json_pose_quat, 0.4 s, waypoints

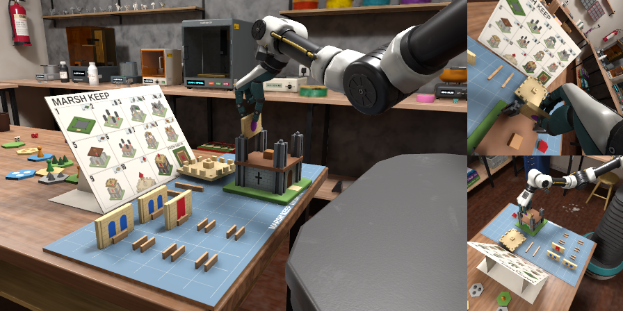R 599 -534 203, -2 -11 -99, 100 6 -2, 8, tips 15 34 124, 24 57 126, 6 57 126, -10 42 57, -22 42 52. Base. Camera 88 248 357, 57 -78 -27, -81 -59 0
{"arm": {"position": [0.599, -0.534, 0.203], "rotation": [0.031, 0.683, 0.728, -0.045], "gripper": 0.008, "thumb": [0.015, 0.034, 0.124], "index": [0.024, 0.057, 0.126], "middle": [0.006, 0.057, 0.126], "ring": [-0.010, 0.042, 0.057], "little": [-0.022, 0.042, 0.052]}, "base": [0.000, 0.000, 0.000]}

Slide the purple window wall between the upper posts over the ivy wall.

{"arm": {"position": [0.600, -0.539, 0.198], "rotation": [0.000, 0.684, 0.729, -0.020], "gripper": 0.000, "thumb": [0.016, 0.043, 0.122], "index": [0.023, 0.053, 0.125], "middle": [0.006, 0.054, 0.124]}}
